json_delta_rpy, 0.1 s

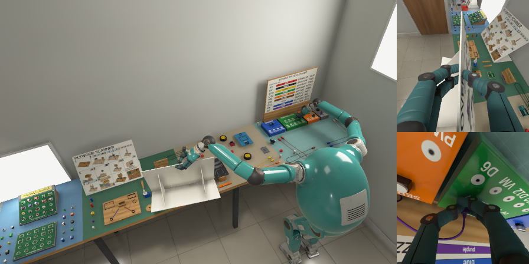R 718 -320 874, 48 25 -84, -57 81 -9, 0, tips 0 -5 143, 12 -3 142, -12 14 147. L 288 850 1216, 16 77 -62, 98 -19 2, 0, tips 0 6 144, 12 -10 145, -12 -5 146. Base. Camera -693 980 2305, 73 -20 -66, -33 -94 -8

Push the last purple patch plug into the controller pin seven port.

{}
